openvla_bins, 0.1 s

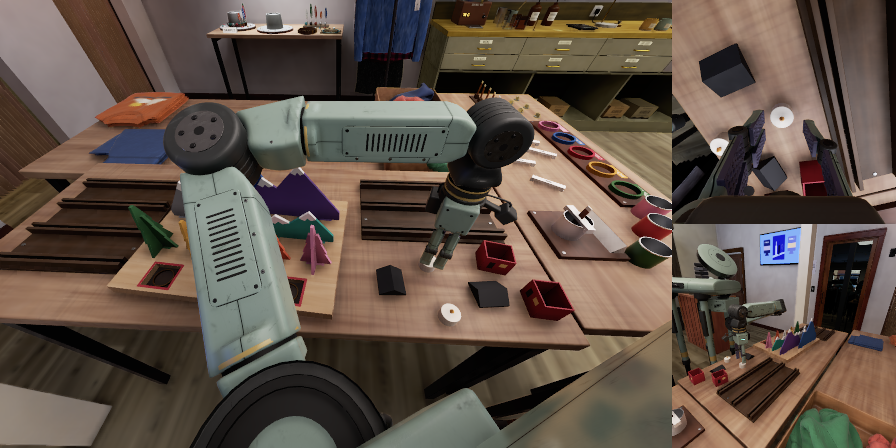R 203 49 497, 0 68 73, 39 -68 63, 49. Base. Camera 1309, 0 -68 -73

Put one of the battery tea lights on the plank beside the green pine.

127 132 131 128 128 128 104 128 128 128
